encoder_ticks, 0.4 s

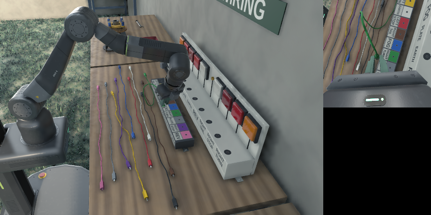R joints 12 48 53 20 93 -125, 625 -108 909, -15 38 -91, 93 36 0, 14. Torso joints 343. Base. Camera 407 -982 1520, 19 79 -58, 97 -23 0
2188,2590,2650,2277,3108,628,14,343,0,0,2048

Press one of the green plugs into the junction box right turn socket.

2201,2778,2394,2412,3291,640,0,343,0,0,2048
